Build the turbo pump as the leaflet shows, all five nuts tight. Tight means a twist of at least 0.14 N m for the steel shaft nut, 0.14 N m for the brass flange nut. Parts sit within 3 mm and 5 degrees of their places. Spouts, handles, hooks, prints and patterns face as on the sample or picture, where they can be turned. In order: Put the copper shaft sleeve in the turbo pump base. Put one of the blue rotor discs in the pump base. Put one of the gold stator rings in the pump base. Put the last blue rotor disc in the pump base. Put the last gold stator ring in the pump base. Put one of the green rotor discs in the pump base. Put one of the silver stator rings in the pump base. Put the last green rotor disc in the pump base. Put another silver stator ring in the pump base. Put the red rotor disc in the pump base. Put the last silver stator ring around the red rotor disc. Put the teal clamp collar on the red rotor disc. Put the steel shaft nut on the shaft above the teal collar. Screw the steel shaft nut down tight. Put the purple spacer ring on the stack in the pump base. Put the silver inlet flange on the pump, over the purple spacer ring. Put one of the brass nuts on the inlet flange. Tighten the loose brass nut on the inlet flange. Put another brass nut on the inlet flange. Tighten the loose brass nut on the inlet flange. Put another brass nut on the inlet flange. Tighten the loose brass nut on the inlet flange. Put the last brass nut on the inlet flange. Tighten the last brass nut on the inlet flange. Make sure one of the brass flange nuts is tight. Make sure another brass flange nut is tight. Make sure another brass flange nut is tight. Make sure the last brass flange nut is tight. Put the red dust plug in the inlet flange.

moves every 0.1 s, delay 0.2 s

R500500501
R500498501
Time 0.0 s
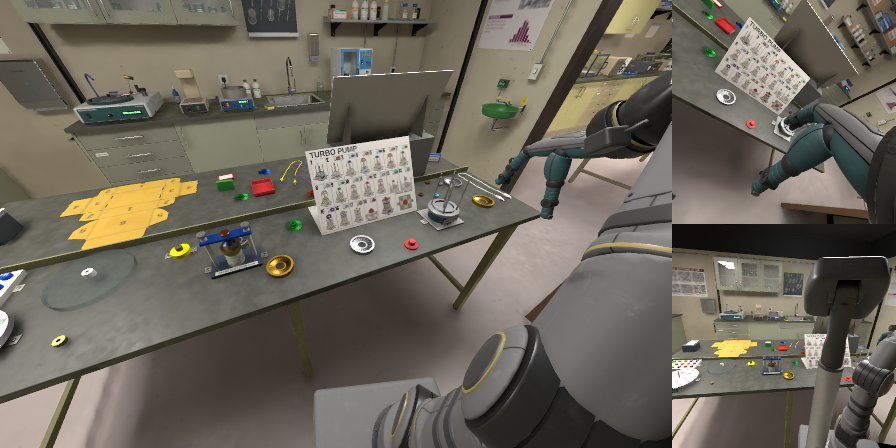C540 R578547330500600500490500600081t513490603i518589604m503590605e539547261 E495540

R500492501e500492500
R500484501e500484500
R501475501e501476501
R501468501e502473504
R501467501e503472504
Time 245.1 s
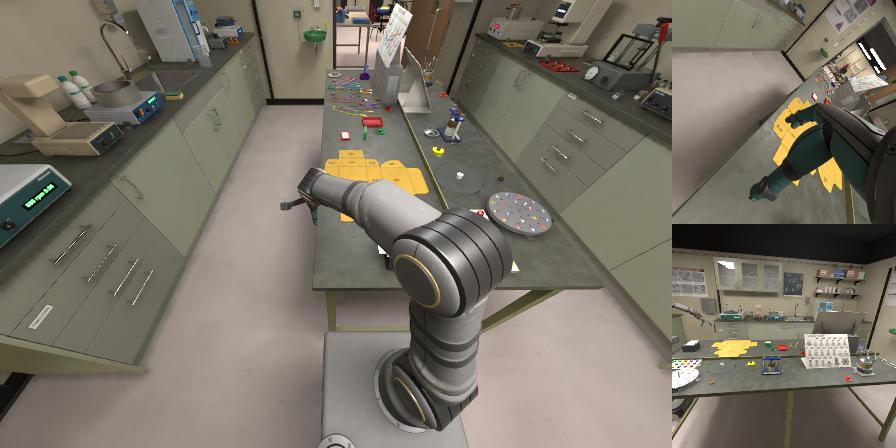C550 R486622373500600505489495599081t513485601i517593603m503594603e531548283 E500550

B500534500
B500527500
B500521500
B500514500
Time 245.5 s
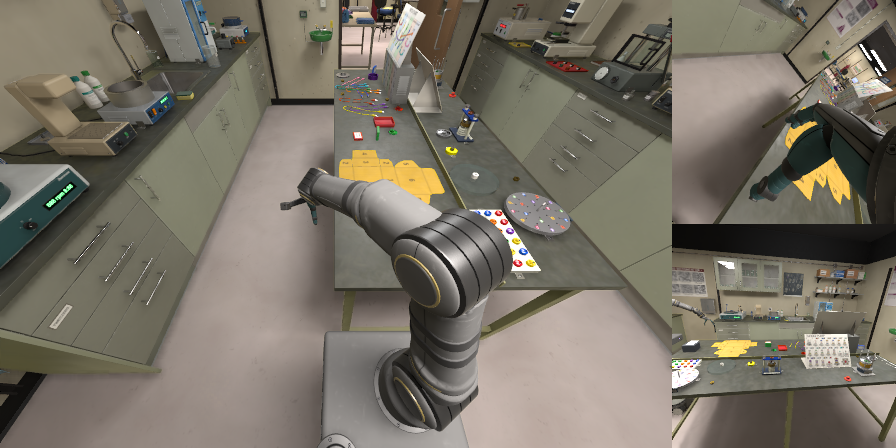C550 R486622373500600505489495599081t513485601i517593603m503594603e531548283 E500550

B500507500
B500504498
B500506493
B500511485
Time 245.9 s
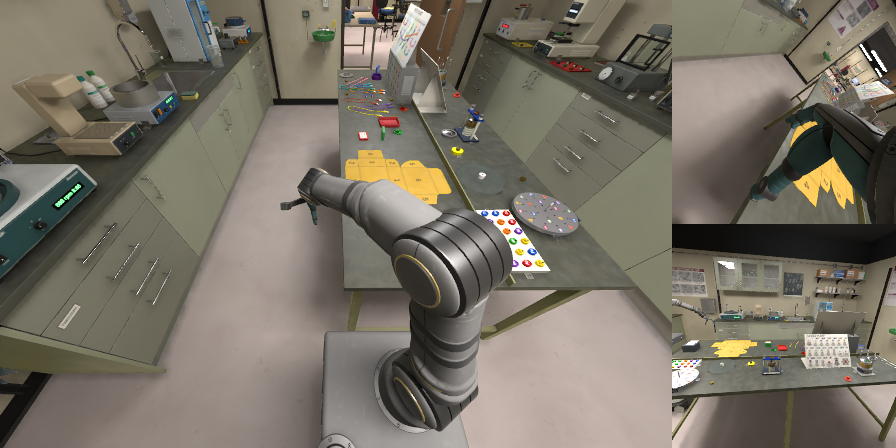C550 R486622373500600505489495599081t513485601i517593603m503594603e531548283 E500550

B500517477
B500523470
B501529464
B501534457
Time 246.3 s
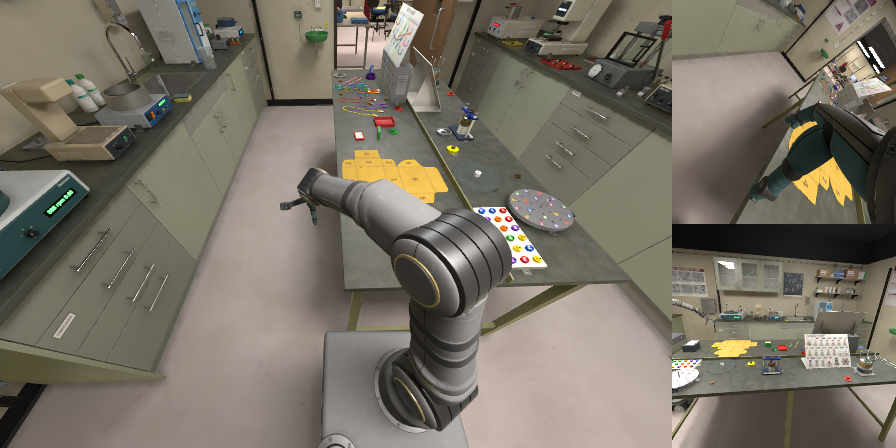C550 R485622373500600505489495599081t513485601i517593603m503594603e530548283 E500550

B502539450
B502543444
B503548438
B503552433
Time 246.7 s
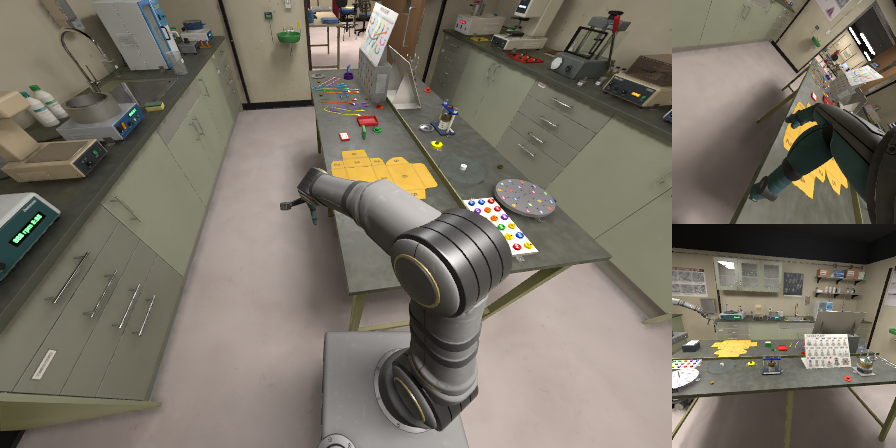C550 R485622373500600505489495599081t513485601i517593603m503594603e530548283 E500550

B504556428
B504559424
B505562420
B505565416
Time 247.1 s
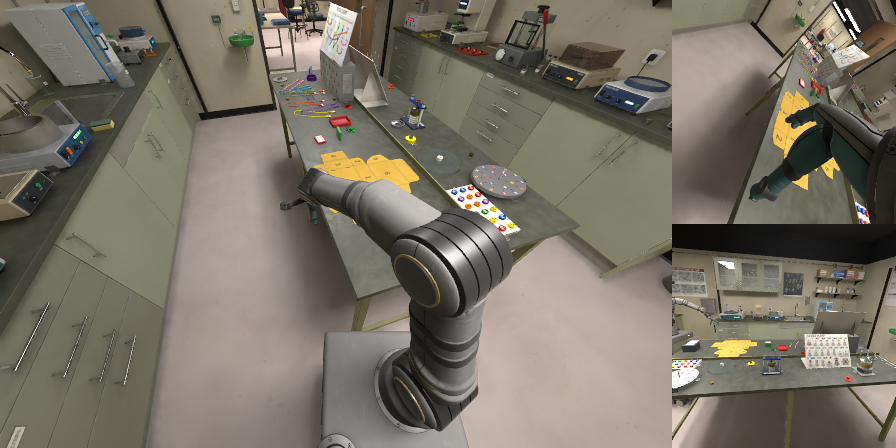C550 R485622373500600505489495599081t513485601i517593603m503594603e530548283 E500550

B505567413
B505569411
B506570410
B506571409
